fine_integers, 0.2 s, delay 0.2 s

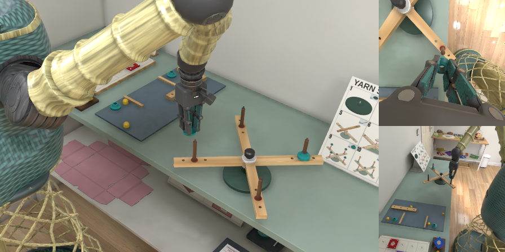R 502 -264 205, -1 0 -100, -100 4 1, 19. Base. Camera -237 -1224 1109, 49 63 -60, 80 -60 2
50158,-26384,20490,21704,-22645,-35,1865,0,0,0

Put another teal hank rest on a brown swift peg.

50328,-27422,20372,21702,-22644,-23,103,0,1,0
